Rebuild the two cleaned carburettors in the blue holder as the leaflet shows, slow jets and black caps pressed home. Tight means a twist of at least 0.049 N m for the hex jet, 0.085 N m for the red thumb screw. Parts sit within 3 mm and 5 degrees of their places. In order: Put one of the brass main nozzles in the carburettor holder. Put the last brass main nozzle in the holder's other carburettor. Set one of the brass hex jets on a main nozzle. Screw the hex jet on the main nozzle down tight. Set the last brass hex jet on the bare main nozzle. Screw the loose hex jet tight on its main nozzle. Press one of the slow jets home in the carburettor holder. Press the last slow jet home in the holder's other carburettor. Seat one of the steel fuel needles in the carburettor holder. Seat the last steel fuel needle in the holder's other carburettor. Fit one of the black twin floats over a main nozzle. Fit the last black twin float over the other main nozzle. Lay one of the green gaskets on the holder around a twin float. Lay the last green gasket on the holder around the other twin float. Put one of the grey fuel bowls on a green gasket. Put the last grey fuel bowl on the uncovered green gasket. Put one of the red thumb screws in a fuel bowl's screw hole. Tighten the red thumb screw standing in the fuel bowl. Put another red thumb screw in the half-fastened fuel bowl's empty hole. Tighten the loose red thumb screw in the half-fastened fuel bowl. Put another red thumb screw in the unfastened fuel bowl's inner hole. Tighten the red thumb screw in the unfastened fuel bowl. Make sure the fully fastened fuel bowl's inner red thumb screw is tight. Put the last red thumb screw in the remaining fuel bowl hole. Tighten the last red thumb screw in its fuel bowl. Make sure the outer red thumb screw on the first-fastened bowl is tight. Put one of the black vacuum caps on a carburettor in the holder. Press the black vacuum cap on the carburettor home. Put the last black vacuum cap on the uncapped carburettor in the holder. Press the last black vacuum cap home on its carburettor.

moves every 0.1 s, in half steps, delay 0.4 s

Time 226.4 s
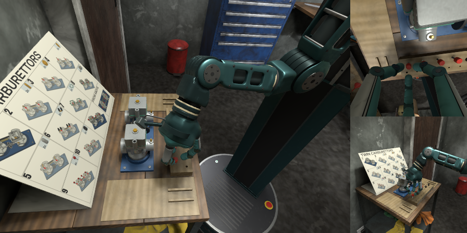C546 R509610321500600500555500584024t500480652i517510652m482510653e582555353

hold
Rt500505500i496498500m504497500
hold
Rt500505500i496498500m505497500
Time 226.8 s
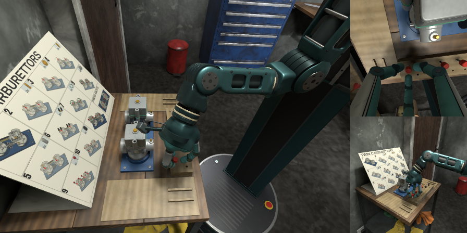C546 R509612321499600500555500584024t500480652i517510652m482510653e583555353

Rt500505500i496498500m505497500
Rt500505500i496498500m505497500
Rt500505500i496497500m505497500
Rt500503498i496498498m504498497
Rt500505496i492496495m508495494
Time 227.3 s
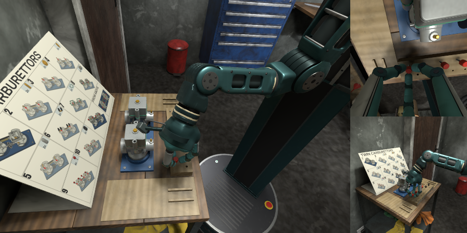C546 R509612321499600500555500584014t500485653i514508652m487508653e583555353

R500496500t500506496i491495494m509495494
R498486499
R500474500i493496496
R500466500
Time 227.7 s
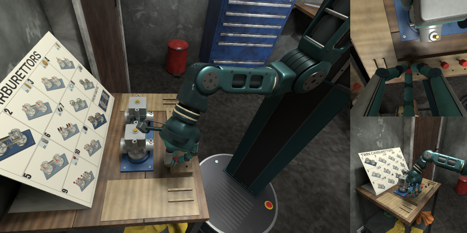C546 R509612321499600500555500584010t500487652i512507653m489506653e583555353

R494458500500492500500
R478448500500478500500
R459438501500460500500
R443430503501444498500
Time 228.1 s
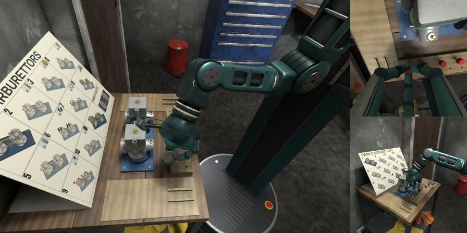C546 R509608321499600500555500584009t500488652i512507652m489506652e583555353

R430428502501430498500
R419428504500416500500
R419438502500416500500
R430452502500428500500
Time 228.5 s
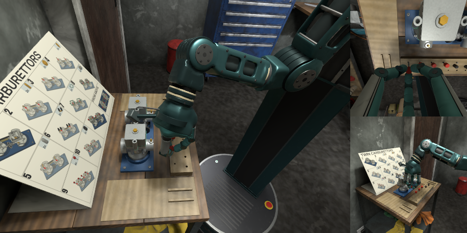C546 R502596321499600500532500595009t500488652i512507652m489506652e571552351

R450470502500444500500
R465482501500460500500
R478492500500476500500
R489500500
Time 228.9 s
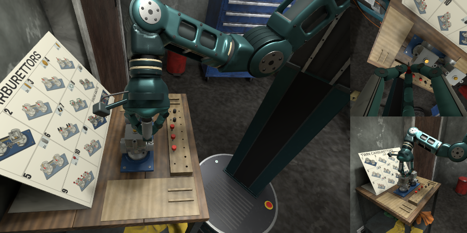C546 R488584322499600500483500598009t500488652i512507652m489506652e552543349

R497506501
hold
hold
R500500500500500500500
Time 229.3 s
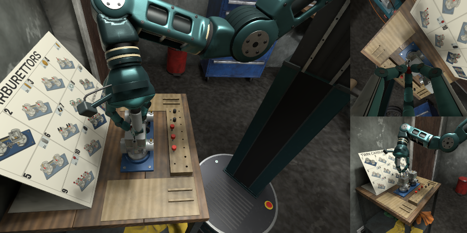C546 R481581322499600500458500591009t500488652i512507652m489506652e539533348

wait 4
R500512500
R502526501
R502540501
R500544500
R500536500
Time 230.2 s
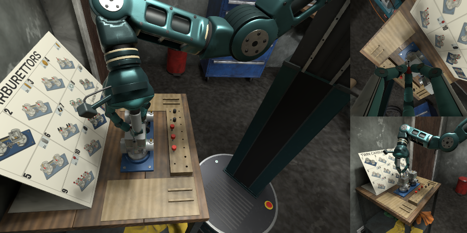C546 R481582322499600500458500591009t500488652i512507652m489506652e539533348

R500524500500506500500
R500512500500542500500
R500504500500582500500
R500500500499604502500
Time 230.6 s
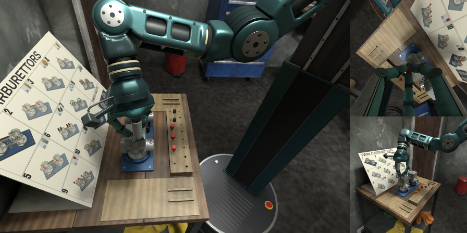C546 R481590322500600500458500591009t500488652i512507652m489506652e539534348

R500500500500610500500
R500500500500610500500
R500500500500610500500
R500500500502608501500
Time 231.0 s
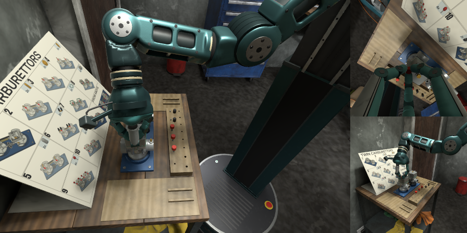C546 R481592322500600500494500600009t500487652i512507652m489506652e547540349

R500500500501602503500
R500500500499566502500
R500500500499528502500
hold
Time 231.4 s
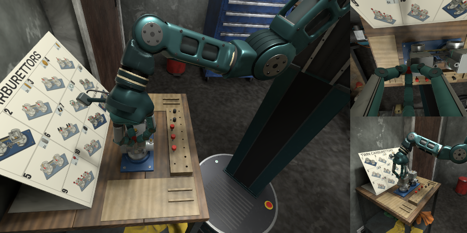C546 R481592322500600500565500576009t500487652i512507652m489506652e557546348

hold
Rt500505498i495496497m506496497
R499498502501492498500t500502499i498499499m502499499
R501492503499454497500t500499500i501500500m499500500
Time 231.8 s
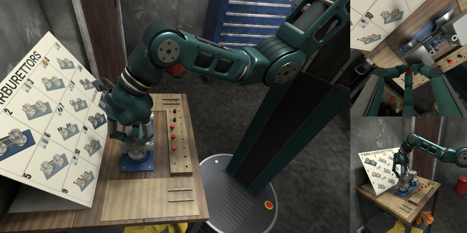C546 R481592322499600500589501545009t500488652i512507652m489506652e560548347

R501488503501410498500t500499500i501501500m499501500
R501486503500386500500t500499500i502501500m498501500
R500488500498380499500t500498500i502501500m498501500
R500490500498380499500t500498500m498501500
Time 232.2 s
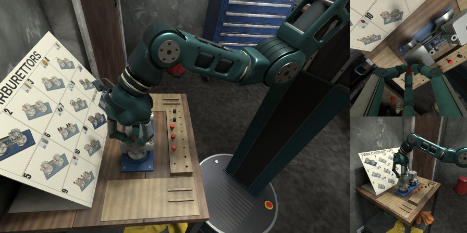C546 R481592322500600501587500549010t500487652i512507652m488507653e559547347

R498490499498380499500t500498500m498501500
R498492499500380500500
R498490499500388500500t500499500
R501494498498428499500i501500500
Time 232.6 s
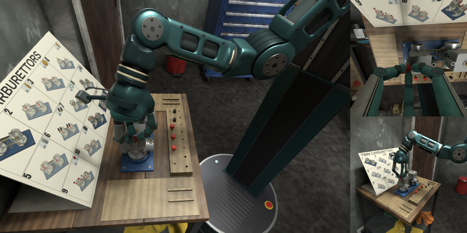C546 R482589322500600501527499596015t500484653i514508652m486508653e549542349

R500496500498470499500
hold
hold
Rt500503500i498499500m503498500
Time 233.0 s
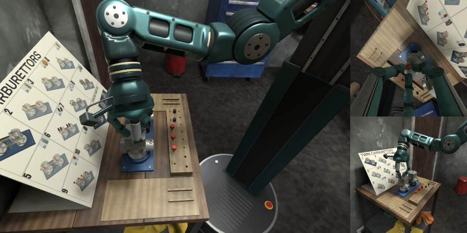C546 R481587322499600500450500587017t500483653i515508652m485509653e538532347

Rt500506500i496498500m505497500
hold
Rt500506500i496498500m505497500
Rt500506500i496498500m505497500
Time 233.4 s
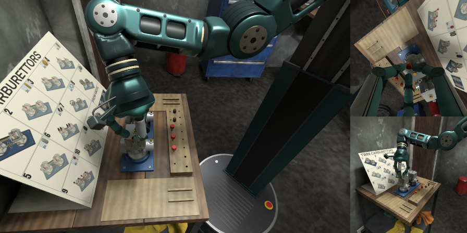C546 R481587322500600499445500584018t500483653i515509652m485509653e537532347

Rt500506500i496498500m505497500
R500502500t500505499i496498500m505497499
R500512500t500503499i496498500m504498499
R500522500500508500500t500503499i495497500
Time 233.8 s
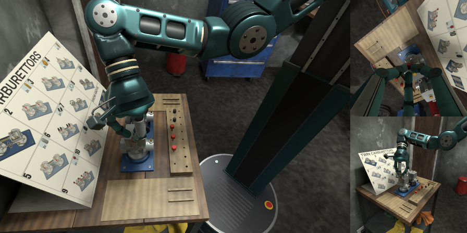C546 R481587322500600499446500584006t500490653i511506652m491505653e537532347

R500520500500548500500t500505498i496498498m506497497
R500514500502590501500t500509495i491495494m511493493
R500514500501614498500t500517490i482489486m521488485
R500514500501620498500t500524485i474485479m529483477
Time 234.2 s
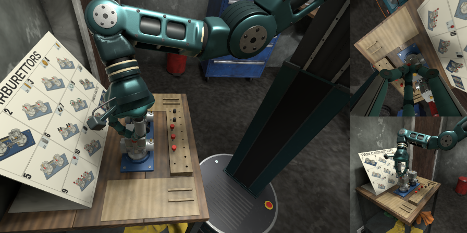C546 R481589322500600500446500584000t500493653i508505653m493504654e537532347

R500512500500622500500i474485479
R500512500500622500500
R500512500500622500500
R500510500500612500500
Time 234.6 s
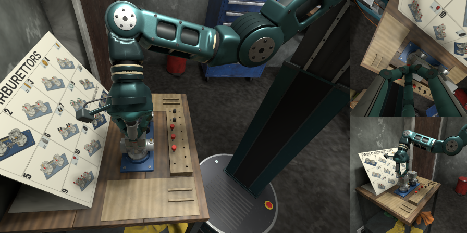C546 R481589322500600500504500600000t500494653i507504653m493504653e548541349

R500498500502574501500
R500488500502524501500
R500486500500460500500
R499488502499412502500t500520487i477487482m526485480
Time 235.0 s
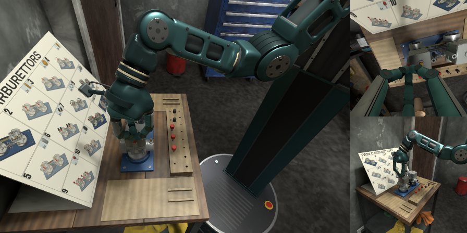C546 R481589322500600500570500571000t500494653i507504653m493504653e556546348

R501496503500386500500t500520488i478487483m525486481
R500498500500380500500t500521487i477487482m526485480
R498500499500380500500t500522486i476486481m527485478
R496500499498380499500i475486480m527484478
